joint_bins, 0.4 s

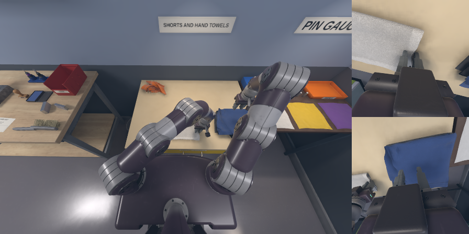R joints 28 52 -17 103 0 35 -29, 481 -416 974, 10 -5 -99, 1 -100 5, 34. L joints -50 69 3 72 -8 41 56, 383 -163 817, 1 13 -99, 0 -99 -13, 18. Torso joints 745. Base. Head 0 58. Camera 12 -3 1606, 53 0 -85, 0 -100 0

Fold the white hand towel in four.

128 128 128 128 128 128 128 92 128 128 128 128 128 129 128 15 128 128 128 128 128 128
